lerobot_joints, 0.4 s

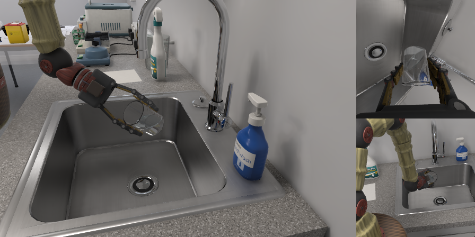R joints 27 34 55 84 -1 -53 60, 641 -300 189, 78 -37 -51, 61 27 74, 68. Torso joints 400. Camera 576 -904 524, 23 85 -48, 97 -25 2
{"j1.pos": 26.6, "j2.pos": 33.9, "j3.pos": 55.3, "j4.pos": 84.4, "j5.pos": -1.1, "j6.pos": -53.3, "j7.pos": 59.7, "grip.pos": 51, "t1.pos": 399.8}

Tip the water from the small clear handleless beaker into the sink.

{"j1.pos": 27.4, "j2.pos": 36.4, "j3.pos": 56.6, "j4.pos": 81.9, "j5.pos": -1.5, "j6.pos": -59.3, "j7.pos": 77.8, "grip.pos": 48, "t1.pos": 399.9}
